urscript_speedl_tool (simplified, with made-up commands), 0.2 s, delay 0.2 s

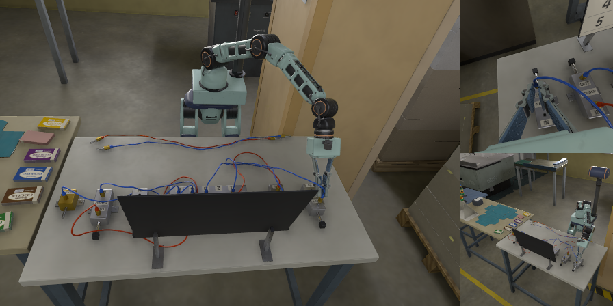R 386 774 677, 8 81 -58, -99 1 -12, 10. Base. Camera 1809, 6 68 73, 100 -9 0

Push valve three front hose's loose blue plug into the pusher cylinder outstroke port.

speedl(in_tool([-0.026, 0.000, 0.038, 0.00, 0.00, 0.00]), a=5)
rq_move(254)
set_base([0.000, 0.000, 0.00])
